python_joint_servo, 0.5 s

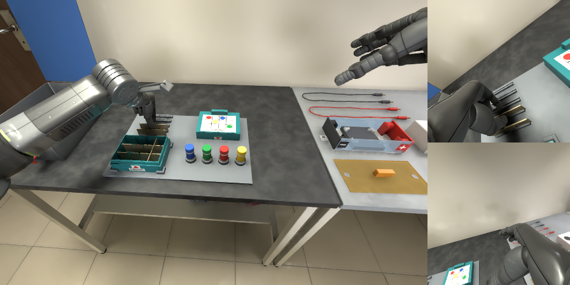R joints 114 68 -60 127 -111 82 -72, 498 -227 312, 50 55 -67, 81 -58 13, 96, tips 15 -12 123, 21 106 124, 4 106 125, -13 107 122, -28 104 102. L joints 90 37 -70 86 52 -78 49, 664 202 47, 0 0 -100, -100 -7 0, 5, tips 15 -32 125, 15 -61 126, 7 -43 74, -10 -40 66, -21 -39 60. Torso joints 158. Camera 184 0 437, 70 0 -71, 0 -100 0
right.servo_j([1.989, 1.184, -1.041, 2.224, -1.938, 1.440, -1.264])
right.gripper.move(0.096)
right.move_thumb(0.015, -0.012, 0.123)
right.move_index(0.021, 0.106, 0.124)
right.move_middle(0.004, 0.106, 0.125)
right.move_ring(-0.013, 0.107, 0.122)
right.move_little(-0.028, 0.104, 0.102)
left.servo_j([1.579, 0.654, -1.215, 1.493, 0.911, -1.361, 0.855])
left.gripper.move(0.005)
left.move_thumb(0.015, -0.032, 0.125)
left.move_index(0.015, -0.061, 0.126)
left.move_middle(0.007, -0.043, 0.074)
left.move_ring(-0.010, -0.040, 0.066)
left.move_little(-0.021, -0.039, 0.060)
torso.move(0.158)

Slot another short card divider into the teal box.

left.servo_j([1.563, 0.655, -1.218, 1.496, 0.900, -1.349, 0.861])
left.gripper.move(0.000)
left.move_thumb(0.015, -0.038, 0.125)
left.move_index(0.016, -0.055, 0.126)
